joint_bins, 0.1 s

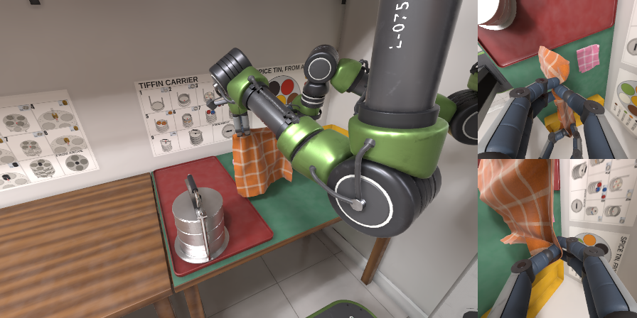R joints -48 2 113 -10 -107 42, 465 56 298, 79 0 -62, 62 5 78, 0, tips 0 -2 145, 12 4 147, -12 4 148. L joints 13 -14 128 36 -68 148, 466 209 303, 24 -22 -94, 89 -34 31, 0, tips 0 4 146, 12 -5 146, -12 -4 148. Torso joints 797. Base. Camera -114 466 570, 80 -33 -50, -40 -92 -4

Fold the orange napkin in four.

122 124 130 127 129 134 0 128 128 128 128 128 128 128 128 128 132 121 132 132 128 122 1 128 128 128 128 128 128 128 128 128 128 128 128 128
